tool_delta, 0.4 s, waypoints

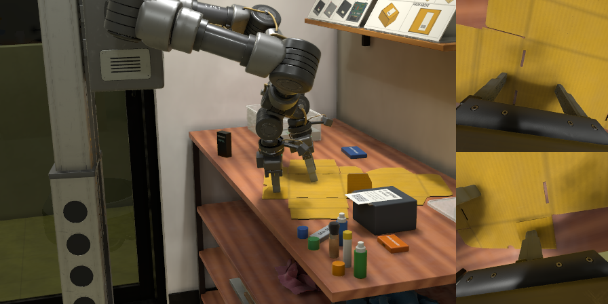R 114 605 1831, 9 95 29, -7 30 -95, 0. L 231 610 1979, 26 96 -2, -8 0 -100, 100. Base. Camera 1406, -1 26 96, 100 3 0

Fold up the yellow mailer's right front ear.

R506541462488500500501 L497501509500499500501 B500500500
